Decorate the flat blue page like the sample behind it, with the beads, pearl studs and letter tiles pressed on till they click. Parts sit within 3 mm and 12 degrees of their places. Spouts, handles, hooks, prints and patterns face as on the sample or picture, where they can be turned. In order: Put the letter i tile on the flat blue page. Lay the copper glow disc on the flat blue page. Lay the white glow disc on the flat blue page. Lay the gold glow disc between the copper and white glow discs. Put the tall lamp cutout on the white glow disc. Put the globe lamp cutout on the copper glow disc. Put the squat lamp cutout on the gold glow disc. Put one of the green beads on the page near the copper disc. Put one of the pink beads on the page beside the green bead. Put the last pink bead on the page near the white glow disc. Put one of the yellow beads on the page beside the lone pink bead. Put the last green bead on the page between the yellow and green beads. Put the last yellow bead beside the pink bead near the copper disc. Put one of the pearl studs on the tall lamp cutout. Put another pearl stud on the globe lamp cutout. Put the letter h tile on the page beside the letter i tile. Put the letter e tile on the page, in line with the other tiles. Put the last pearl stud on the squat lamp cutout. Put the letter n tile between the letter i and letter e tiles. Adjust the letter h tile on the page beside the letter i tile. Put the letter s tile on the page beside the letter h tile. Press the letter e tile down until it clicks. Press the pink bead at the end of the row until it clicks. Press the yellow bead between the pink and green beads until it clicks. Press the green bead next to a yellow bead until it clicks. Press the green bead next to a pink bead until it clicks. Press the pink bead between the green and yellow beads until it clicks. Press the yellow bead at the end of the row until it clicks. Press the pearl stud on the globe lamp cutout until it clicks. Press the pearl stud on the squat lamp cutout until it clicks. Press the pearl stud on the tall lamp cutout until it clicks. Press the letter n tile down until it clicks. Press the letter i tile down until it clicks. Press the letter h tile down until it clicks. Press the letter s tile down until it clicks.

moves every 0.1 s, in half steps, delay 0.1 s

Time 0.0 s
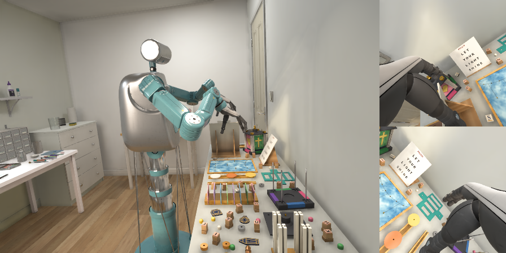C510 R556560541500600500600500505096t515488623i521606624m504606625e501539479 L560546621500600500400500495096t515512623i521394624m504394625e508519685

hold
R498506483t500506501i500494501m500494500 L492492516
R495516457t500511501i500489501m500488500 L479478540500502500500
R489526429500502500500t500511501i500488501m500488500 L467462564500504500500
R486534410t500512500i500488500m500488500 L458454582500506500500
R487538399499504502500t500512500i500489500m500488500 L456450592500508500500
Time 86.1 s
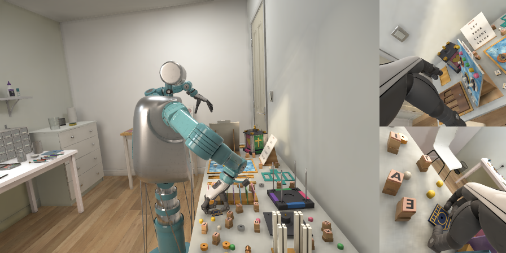C510 R519628460500600499402500481023t517520607i517572608m506543574e510542420 L526543663500600500400500497096t515512623i521394624m504394625e432508675

Rt500502499i500497499m500500497
hold
Rt500504499i501496499m500500497
Rm500500497
R500500500m500500497
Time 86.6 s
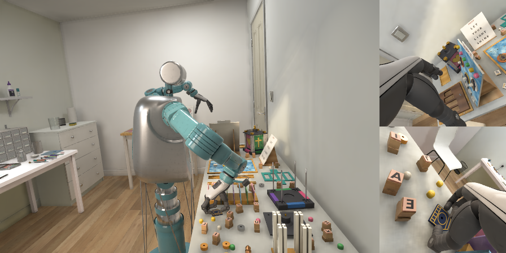C510 R519628460500600499402500481023t517520606i517572608m506543571e510542420 L526543663500600500400500497096t515512623i521394624m504394625e432508675

R500494500m500500497
R500488500
R500484500m500500497
R500482500
R500476500
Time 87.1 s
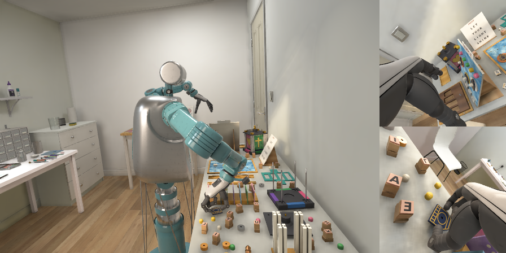C510 R519625460500600499402500481022t517520606i517573608m506543566e509540420 L526543663500600500400500497096t515512623i521394624m504394625e432508675

R500472500m500501499
R500480500
hold
hold
hold
R499472502500506500500
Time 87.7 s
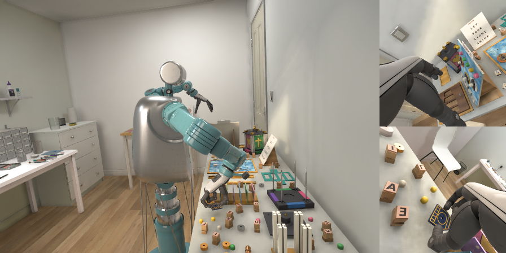C510 R519620460500600499402500481023t517521606i517573608m506544565e509537419 L526543663500600500400500497096t515512623i521394624m504394625e432508675

R500442506500514500500
R507430529500524500500
R515438553500534500500
R520458575500538500500
R523478588502538501500
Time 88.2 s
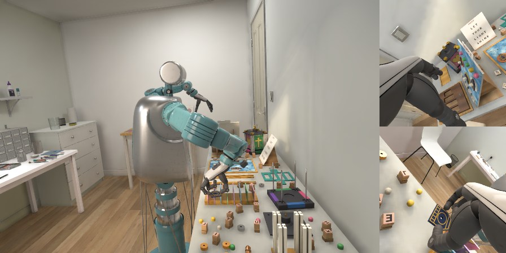C510 R520608466500600499400500497023t517521606i517573608m506544565e508532419 L526543663500600500400500497096t515512623i521394624m504394625e432508675

R523492595502538501500
R525500595500540500500e546556529
R525506593500540500500
R525510593502538501500
R523512593502538501500
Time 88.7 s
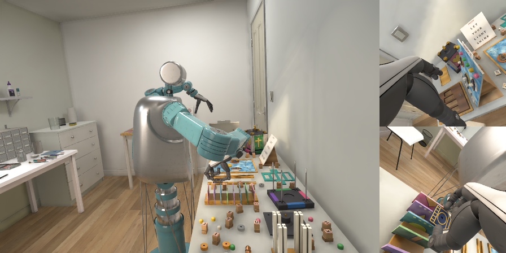C510 R527605490500600499405501532023t517521606i517573608m506544565e519546425 L526543663500600500400500497096t515512623i521394624m504394625e432508675

R523510593500538500500
R523510593501538498500
R523510593501540498500
R523510593502540499500
R523510593502538501500
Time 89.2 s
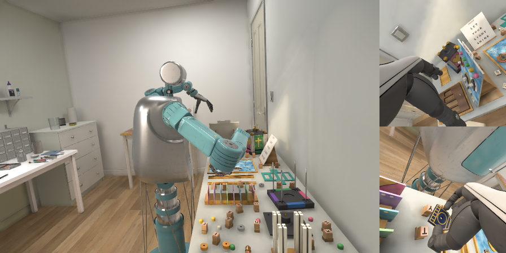C510 R533608515500600499422501563023t517521606i517573608m506544565e529560437 L526543663500600500400500497096t515512623i521394624m504394625e432508675

R525510593500538500500
R525510593501538498500
R523510593501538498500
R523510593501540498500
R523510593502540499500
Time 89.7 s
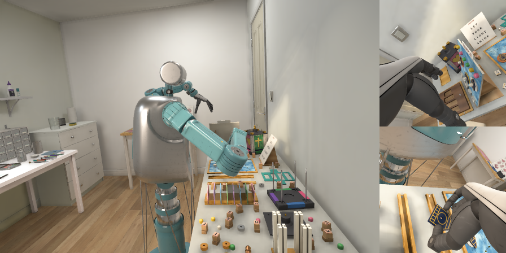C510 R540611539499600499449501586023t517521606i517573608m506544565e537570453 L526543663500600500400500497096t515512623i521394624m504394625e432508675

R523510593502538499500
R523510593501538498500
R523510593501538498500
R524512591500540500500
R526514591500540500500
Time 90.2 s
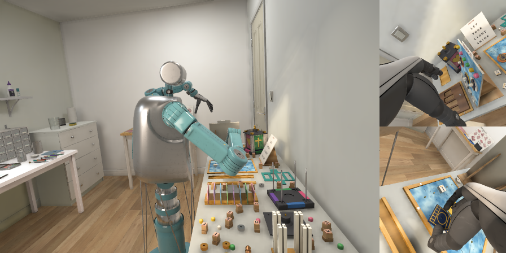C510 R546613564499600499482501598023t517521606i517573608m506544565e541578473 L526543663500600500400500497096t515512623i521394624m504394625e432508675

R524516589501538498500
R522520582501534498500
R517524562501526498500
R512528540501516498500
R506524518
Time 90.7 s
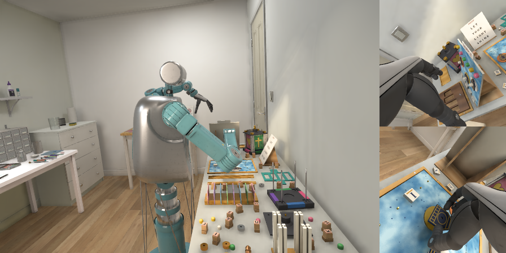C510 R552618586499600499513501599023t517521606i517573608m506544565e540582493 L526543663500600500400500497096t515512623i521394624m504394625e432508675

R501516504
hold
hold
hold
R500506500
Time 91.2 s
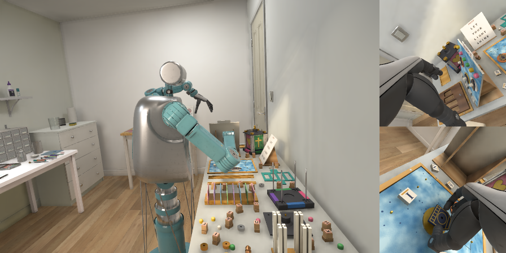C510 R553621589500600500516500599023t517521606i517573608m506544565e538583495 L526543663500600500400500497096t515512623i521394624m504394625e432508675

R500508500
R500508500
R500506500
R500506500
R500504500
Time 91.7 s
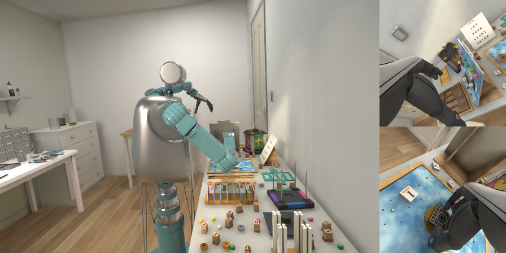C510 R553623589500600500516500599023t517521606i517573608m506544565e538584495 L526543663500600500400500497096t515512623i521394624m504394625e432508675

hold
hold
R500504500
R500506500
R500506500
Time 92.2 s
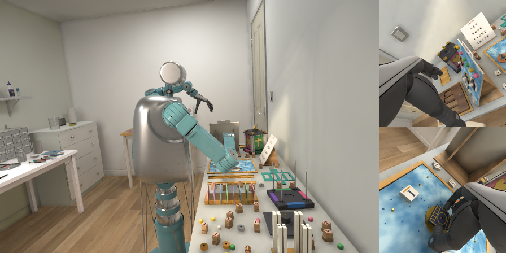C510 R553624589500600500516500599023t517521606i517573608m506544565e538584495 L526543663500600500400500497096t515512623i521394624m504394625e432508675

R500504500
hold
hold
hold
R500502500t500502499i500498499
Rt499500500i500499500
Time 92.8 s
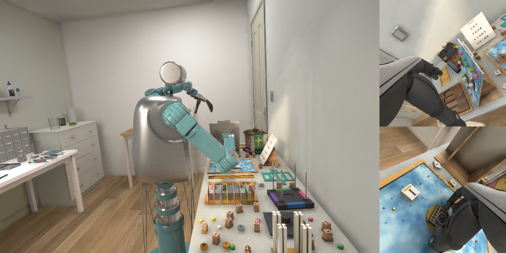C510 R553625589500600500516500599023t517521606i517573608m506544565e537584495 L526543663500600500400500497096t515512623i521394624m504394625e432508675

Rt500499500i500501500
R500498500t500498500i500502500
R500492500t500497500i500503500
R500482500t499495501i499505500m500499503
R500468500m500500506
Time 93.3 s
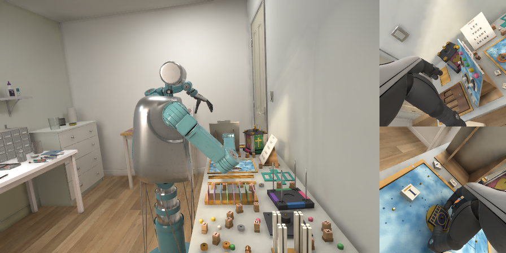C510 R553624589500600500516500599025t517519606i517574608m506544565e537584495 L526543663500600500400500497096t515512623i521394624m504394625e432508675

R500458500m500500506
R500470500m500500506
hold
Rt500501500m500500503
R500500500
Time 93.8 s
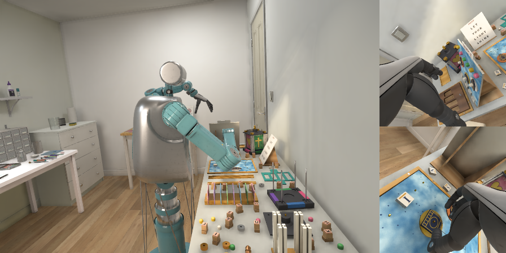C510 R553617589500600500516500599031t516515607i516578608m506544573e539582495 L526543663500600500400500497096t515512623i521394624m504394625e432508675

Rm500500501
Rt501498503i500503505m500500504
Rt502491512i500512514m499505523
Rt501482516i502521516m498528544
Rt498476512i504523510m498554545
Rt500482505i505514503m498553528
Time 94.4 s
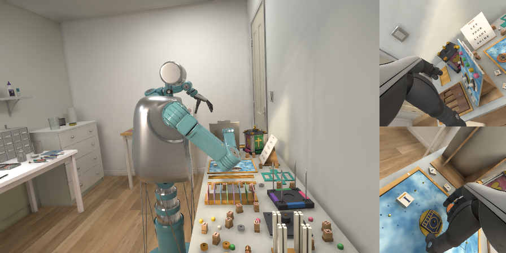C510 R553617589500600500516500599057t517503621i516596623m504555608e539582495 L526543663500600500400500497096t515512623i521394624m504394625e432508675

Rt499489500i504506500m501539509
Rm500518500
hold
R501500498t499505501i500497501m500499500
R503484488500504500500t499510501i500489501m500492500
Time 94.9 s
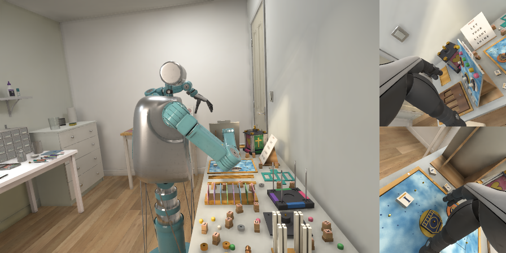C510 R553617589500600500516500599096t516488623i521606624m504606625e539582495 L526543663500600500400500497096t515512623i521394624m504394625e432508675

R507462473500508500500t500512501i500484501m500487500
R516450444500516500500t500513500i500487500m500488500e514486452
R524452417500524500500t500511500i500489500m500488500
R528458402500528500500t500512500i500488500m500488500
R529464398500528500500t500514500i500488500m500488500
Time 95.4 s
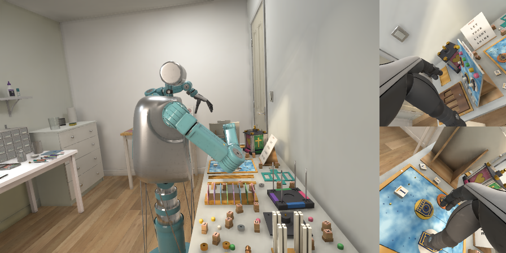C510 R557607575500600500529500596067t515506624i521587625m504589625e541580486 L526543663500600500400500497096t515512623i521394624m504394625e432508675

R529466398498528501500t500512500i500488500m500488500
R529468398498530501500t500510500i500488500m500488500
R529468396498530501500t500509500i500488500m500488500
R531468396500530500500t500509500i500495500m500490500
R531470396500530500500t500503500i500496500m500495500
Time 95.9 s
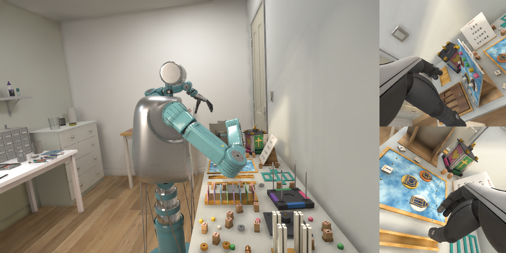C510 R564598547500600500554500584032t515522625i521568625m504571625e538576463 L526543663500600500400500497096t515512623i521394624m504394625e432508675

R529470398498528499500t500504500m500497500
R529468396498528501500t500501500i500497500
R529468396499530502500t500501500i500499500
R529468396500530500500t500502500
R531468396498530499500
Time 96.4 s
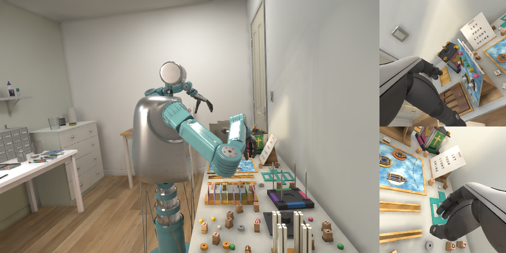C510 R572590520499600500574501567025t515526625i521565625m504566625e529566441 L526543663500600500400500497096t515512623i521394624m504394625e432508675

R531468396498530499500
R530468398500530500500
R529470396500528500500
R529472396500528500500
R530478394498530501500
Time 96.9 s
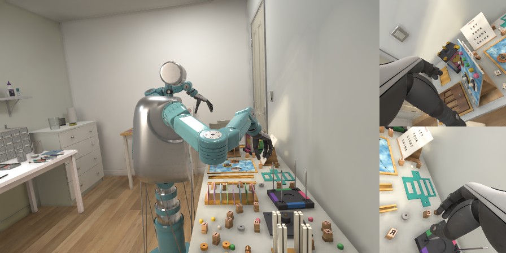C510 R579581492499600500590501545023t515528625i521566625m504566625e517547424 L526543663500600500400500497096t515512623i521394624m504394625e432508675

R530484392498530501500
R530492392500530500500e456380485
R530500392500530500500e464402495
R532510393500530500500
R531522395500530500500
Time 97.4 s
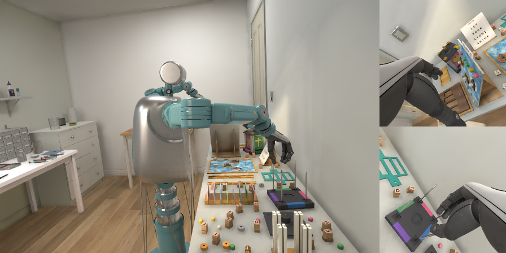C510 R587579464498600500598502519023t515528625i521566626m504566625e505519418 L526543663500600500400500497096t515512623i521394624m504394625e432508675

R530530394498530499500
R527538397498530499500
R528544402498530499500
R528548402500528500500
R528552402500528500500
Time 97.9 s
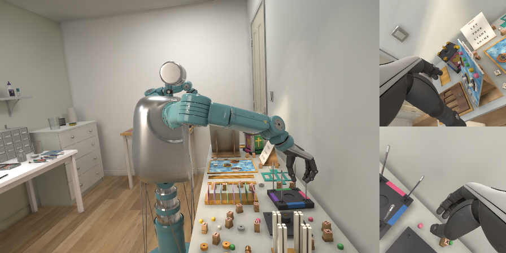C510 R594588436498600500600502491023t515528625i521566626m504566625e504517418 L526543663500600500400500497096t515512623i521394624m504394625e432508675

R527552404498530499500
R528552406498530499500
R528550406498530499500
R525550411498528499500
R523548419498526499500
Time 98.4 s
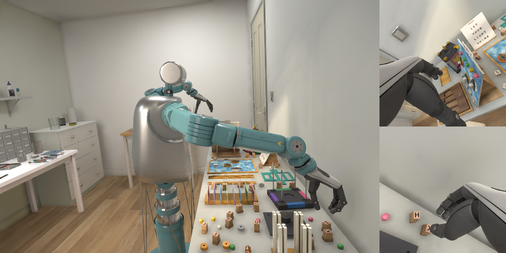C510 R601602411498600501594502465023t515528625i521566626m504566625e508532419 L526543663500600500400500497096t515512623i521394624m504394625e432508675

R517544440498518499500
R514538462498510499500
R507522481
R503508495500502500500
hold
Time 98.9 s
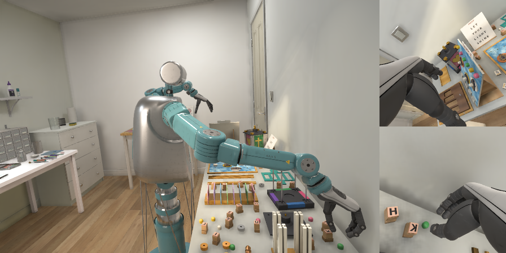C510 R604611399498600501589502455023t515528625i521566626m504566625e514546423 L526543663500600500400500497096t515512623i521394624m504394625e432508675

hold
R501518502
R501536502498500499500
R499546504
R499542504
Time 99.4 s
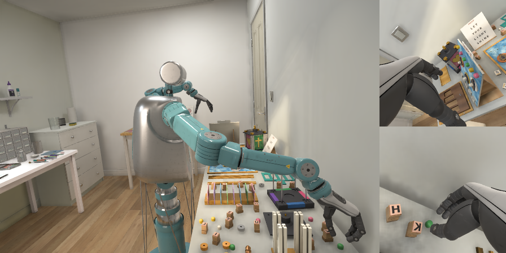C510 R605616399498600500589502454023t515528625i521566626m504566625e515548424 L526543663500600500400500497096t515512623i521394624m504394625e432508675

R499534504
R500524500
R500516500
R500510500
R500506500
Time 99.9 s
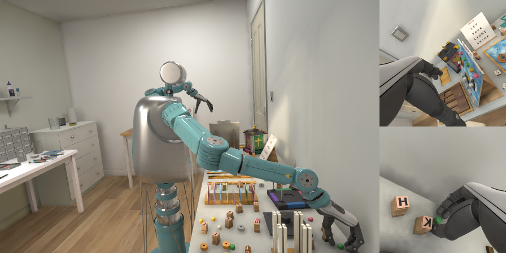C510 R604623400498600500589502454023t515528625i521566626m504566625e516553426 L526543663500600500400500497096t515512623i521394624m504394625e432508675

hold
R500502500
hold
Rt500503500i500497500m500497500
R500500500t500505500i500495500m500495500
Rt500505500m500495500
Rt500505500i500495500m500495500
Rt500505500i500495500m500495500
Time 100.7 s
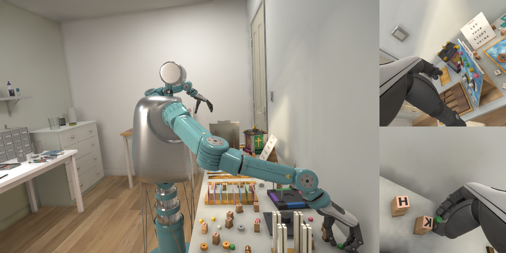C510 R605623400498600500589501454015t516532625i521562625m504562625e516553426 L526543663500600500400500497096t515512623i521394624m504394625e432508675

Rt500505500i500495500m500495500
R500500500t500500499i500499500m500495500
Rt500504499i500497499m500499499
Rt500506498i500496499
hold
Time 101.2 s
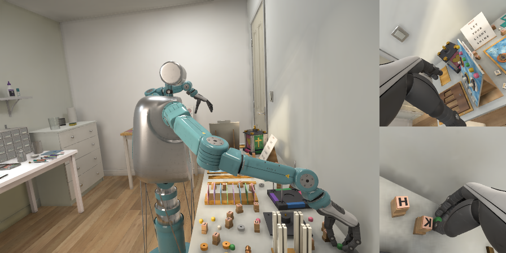C510 R605623400498600500589502454010t515533625i521559626m504557626e516553426 L526543663500600500400500497096t515512623i521394624m504394625e432508675

Ri500497499
R500496500
R500492500
R500484500
R500478500
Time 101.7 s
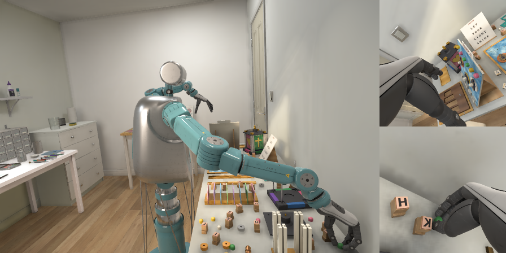C510 R605622400498600500589502454009t515534625i522559626m504559625e516552426 L526543663500600500400500497096t515512623i521394624m504394625e432508675

R500470500
R500468500
R500478500
R500492500
hold
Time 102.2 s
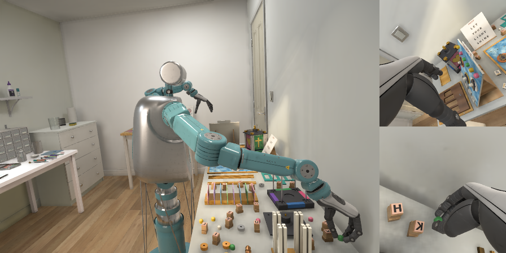C510 R604616400498600500589501454009t515534625i522559626m504559625e515549424 L526543663500600500400500497096t515512623i521394624m504394625e432508675

hold
R498474516
R495450536
R491438560
R487440581
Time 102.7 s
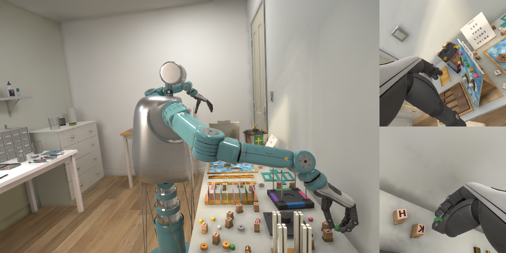C510 R604609405499600500589501454009t515534625i522559626m504559625e513544422 L526543663500600500400500497096t515512623i521394624m504394625e432508675

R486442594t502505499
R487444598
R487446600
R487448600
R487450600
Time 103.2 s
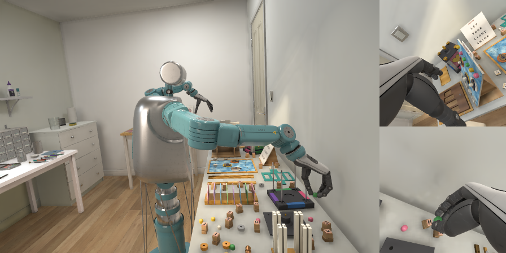C510 R601594430499600500589501454009t516534625i522559626m504558625e510535419 L526543663500600500400500497096t515512623i521394624m504394625e432508675

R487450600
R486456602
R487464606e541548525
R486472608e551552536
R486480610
